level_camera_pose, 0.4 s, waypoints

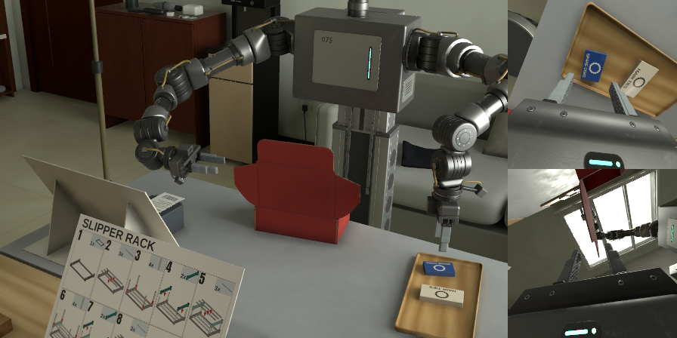R -99 727 1750, 94 0 -34, 34 -15 93, 45. L 478 828 1506, 0 100 0, -11 0 -99, 66. Base. Camera 1684, 0 39 92, 100 -1 0
R475682687594500466534485593045 L620707627500600500489500401066 B500500500

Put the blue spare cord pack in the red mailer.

L620713627501600499486499401066
